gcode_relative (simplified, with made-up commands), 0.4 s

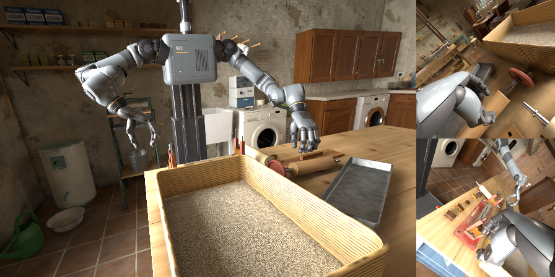R 475 -300 979, 15 1 -99, -3 100 0, 34, tips 17 22 124, 26 72 125, 6 72 125, -15 72 121. L 622 248 912, -2 -6 -100, -98 22 0, 37, tips 17 -20 124, 26 -73 125, 6 -75 125, -15 -75 121. Base. Camera 1149 -296 1163, -91 31 -28, 34 94 -6

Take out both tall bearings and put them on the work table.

T1 G91 G1 X7.0 Y67.9 Z21.6 A0.2 B-7.7 C-0.1 S33.8
T2 G91 G1 X-45.6 Y-61.6 Z32.9 A1.2 B-0.7 C-26.7 S16.2
T2 M100 (thumb) 0.5 -9.0 -2.4
T2 M100 (index) -0.6 6.8 -2.0
T2 M100 (middle) 0.0 4.3 -0.9
T2 M100 (ring) -0.2 2.4 0.1
